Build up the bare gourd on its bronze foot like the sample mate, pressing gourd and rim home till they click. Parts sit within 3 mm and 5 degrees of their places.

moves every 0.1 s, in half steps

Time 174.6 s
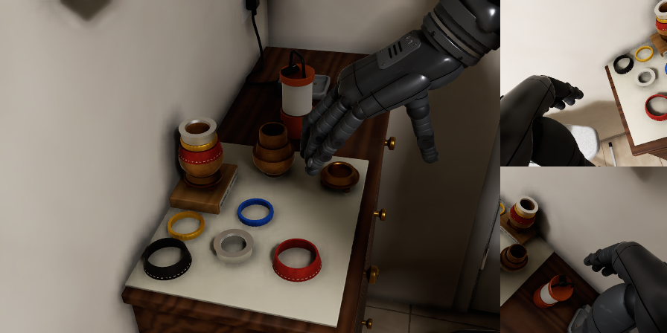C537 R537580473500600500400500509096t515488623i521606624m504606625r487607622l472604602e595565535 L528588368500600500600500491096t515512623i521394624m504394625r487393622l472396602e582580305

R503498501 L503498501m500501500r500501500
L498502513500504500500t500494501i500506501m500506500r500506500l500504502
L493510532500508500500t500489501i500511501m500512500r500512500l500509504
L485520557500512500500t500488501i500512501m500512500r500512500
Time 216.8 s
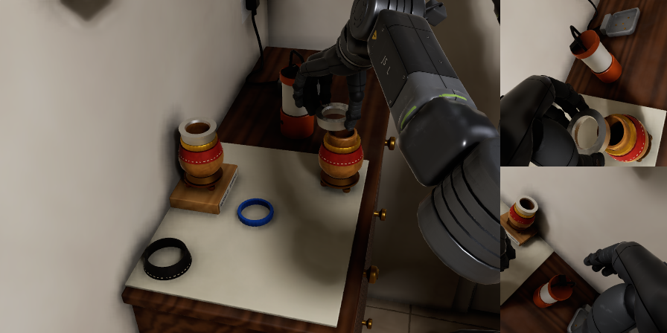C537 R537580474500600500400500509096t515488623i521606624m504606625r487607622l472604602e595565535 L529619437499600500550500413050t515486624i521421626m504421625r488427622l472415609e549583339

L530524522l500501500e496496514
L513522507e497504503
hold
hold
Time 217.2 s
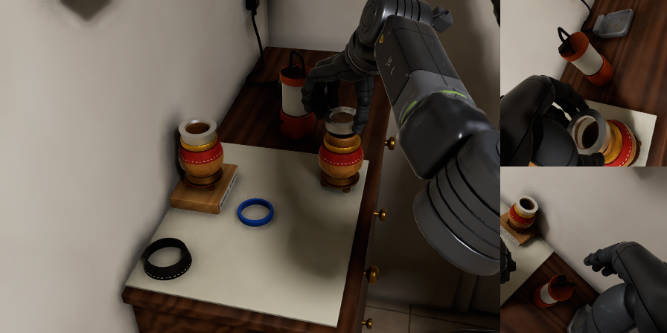C537 R537580473500600500400500509096t515488623i521606624m504606625r487607622l472604602e594565535 L532623441500600500550500414050t515486624i521421626m504421625r488427622l472416609e548582341

hold
Lt501486499l500501500
hold
L501498497
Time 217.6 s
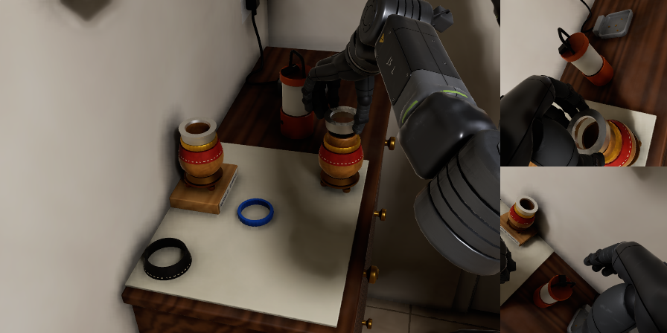C537 R537580474500600500400500509096t515488623i521606624m504606625r487607622l472604602e595565534 L532622441500600500550500413050t515486625i521421626m504421625r488427622l472417609e548582341

L501498496
hold
L501498497
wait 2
L503504497
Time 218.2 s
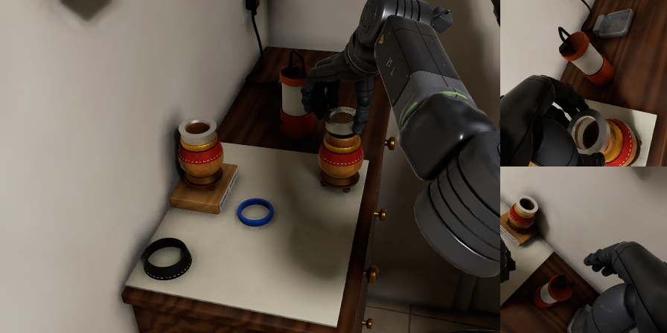C537 R537580474500600500400500509096t515488623i521606624m504606625r487607622l472604602e595565535 L532622440500600500550500413050t515486625i521421626m504421625r488427622l472417609e548582341

L503508497
L503512495
L501512497
L501514497
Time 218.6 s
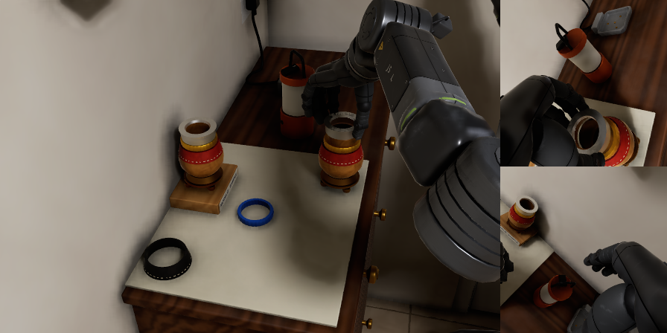C537 R537580474500600500400500509096t515488623i521606624m504606625r487607622l472604602e595565535 L532625440500600500550500413050t515486625i521421626m504421625r488427622l472417609e548583340

L502512499
L504512499
L504510499
hold
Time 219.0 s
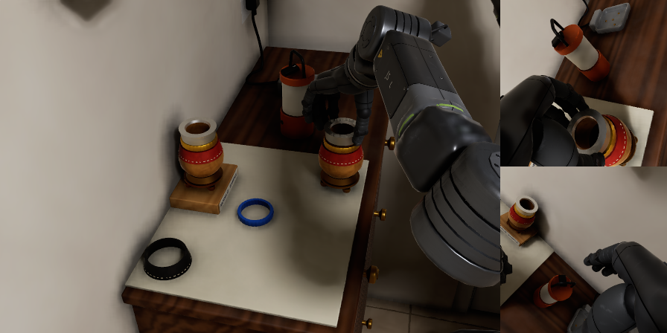C537 R537580474500600500400500509096t515488623i521606624m504606625r487607622l472604602e595565535 L532627440500600500550500413050t515486625i521421626m504421625r488427622l472417609e548585340

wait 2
Lt501493499i499504499m500503499
Lt500501500i500501500m500501500
Li500499500m500499500r500499500l500499500
Lt500501500i500498500m500498500r500498500l500498500
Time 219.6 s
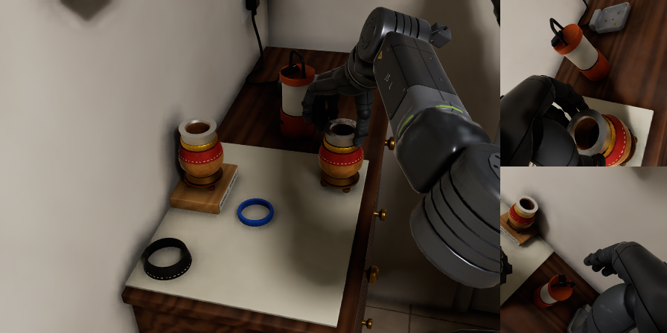C537 R537580474500600500400500509096t515488623i521606624m504606625r487607622l472604602e595565535 L532628440500600500550500413054t515488625i521419625m504420625r488426622l472416609e548585340

Lt500501500i500498500m500497500r500497500l500497500
Lt500502500i500497500m500497500r500496500
Lt500508500i500492500m500492500r500487500l500493499
Lt500509500i500491500m500491500r500484500l500493498
Ll500495499
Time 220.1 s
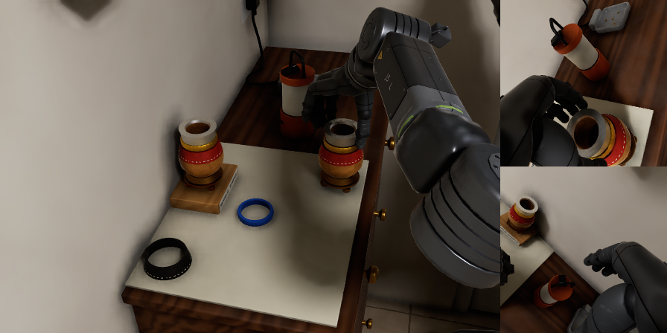C537 R537580474500600500400500509096t515488623i521606624m504606625r487607622l472604602e595565535 L532628440500600500550500413068t515495625i521411626m504412625r488414622l472408608e548585340

hold
hold
hold
L502494499
L502486499
